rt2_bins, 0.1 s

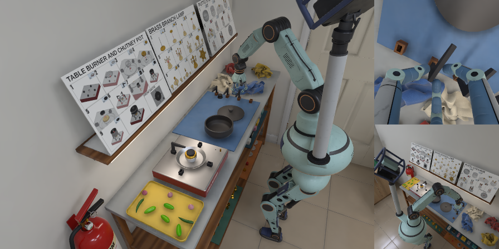R 438 -303 903, 0 -6 -100, 100 -1 0, 27, tips 0 -22 146, 18 10 146, -18 10 146. Base. Camera 28 1108 1791, 40 -67 -62, -88 -46 -7

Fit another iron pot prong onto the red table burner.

0 128 128 128 128 128 128 218 128 128 128 128 128 128 127 128 128 128 128 128
